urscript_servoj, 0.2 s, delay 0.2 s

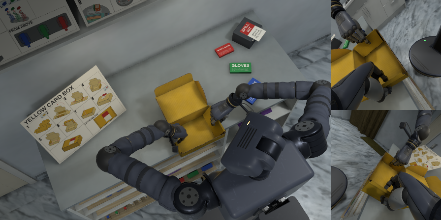R joints 45 49 -77 104 88 -43 -47, 408 -96 906, 0 10 -99, 5 99 10, 7, tips 16 35 123, 16 71 125, 6 43 71, -10 40 63, -21 40 57. L joints 83 36 -124 103 -96 34 157, 417 125 887, 0 26 -96, -1 96 26, 1, tips 16 -32 123, 19 -51 125, 6 -45 63, -10 -43 56, -22 -42 51. Torso joints 830. Base. Camera -132 301 2530, 40 -11 -91, -45 -89 -9
servoj([0.7877, 0.8493, -1.3394, 1.8227, 1.5304, -0.7517, -0.8259]) # right
rq_move(237) # right
set_thumb([0.016, 0.035, 0.123]) # right
set_index([0.016, 0.071, 0.125]) # right
set_middle([0.006, 0.043, 0.071]) # right
set_ring([-0.010, 0.040, 0.063]) # right
set_little([-0.021, 0.040, 0.057]) # right
servoj([1.4517, 0.6368, -2.1665, 1.7971, -1.6814, 0.5949, 2.7332]) # left
rq_move(253) # left
set_thumb([0.016, -0.032, 0.123]) # left
set_index([0.019, -0.051, 0.125]) # left
set_middle([0.006, -0.045, 0.063]) # left
set_ring([-0.010, -0.043, 0.056]) # left
set_little([-0.022, -0.042, 0.051]) # left
set_torso([0.830])
set_base([0.000, 0.000, 0.0000])

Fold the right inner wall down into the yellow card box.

servoj([0.7813, 0.8524, -1.3339, 1.8183, 1.5426, -0.7438, -0.8420]) # right
rq_move(255) # right
set_thumb([0.016, 0.040, 0.121]) # right
set_index([0.016, 0.061, 0.123]) # right
set_middle([0.006, 0.044, 0.071]) # right
servoj([1.4467, 0.6306, -2.1716, 1.7905, -1.6859, 0.5980, 2.7360]) # left
rq_move(255) # left
set_thumb([0.019, -0.058, 0.113]) # left
set_index([0.020, -0.033, 0.117]) # left
set_ring([-0.010, -0.043, 0.055]) # left
set_little([-0.021, -0.041, 0.052]) # left
set_base([0.000, 0.000, -0.0002])
